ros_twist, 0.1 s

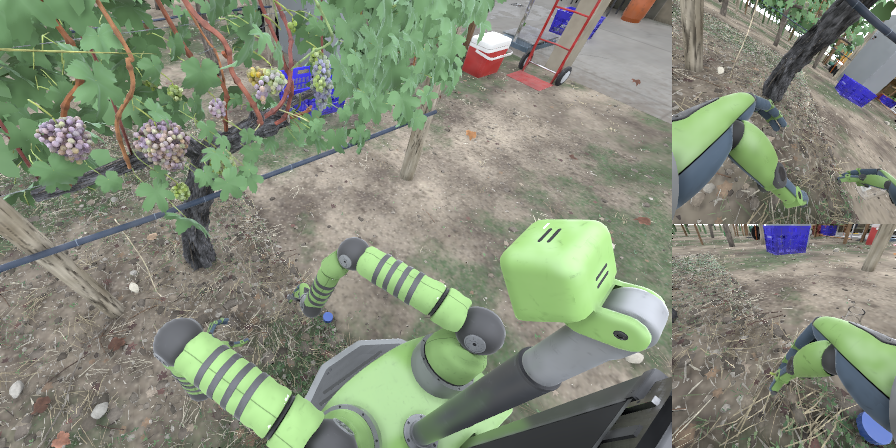R 665 12 106, 37 33 -87, 67 -74 1, 3, tips 17 24 147, 15 51 143, 7 35 76. L 600 292 227, 26 -81 -53, -95 -30 0, 103, tips 15 18 143, 23 -99 143, 6 -100 144. Camera 29 299 1438, 51 -40 -76, -56 -83 6

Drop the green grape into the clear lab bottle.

right_twist: {linear: {x: 0.009, y: -0.118, z: 0.138}, angular: {x: 0.04, y: -0.08, z: -0.19}}
right_gripper: {position: 0.000}
right_thumb: {thumb_x: 0.000, thumb_y: 0.000, thumb_z: 0.000}
right_index: {index_x: 0.000, index_y: 0.000, index_z: 0.000}
right_middle: {middle_x: 0.000, middle_y: 0.000, middle_z: 0.000}
left_twist: {linear: {x: 0.000, y: 0.000, z: 0.000}, angular: {x: 0.00, y: 0.00, z: 0.00}}
left_gripper: {position: 0.103}
left_thumb: {thumb_x: 0.000, thumb_y: 0.000, thumb_z: 0.000}
left_index: {index_x: 0.000, index_y: 0.000, index_z: 0.000}
left_middle: {middle_x: 0.000, middle_y: 0.000, middle_z: 0.000}
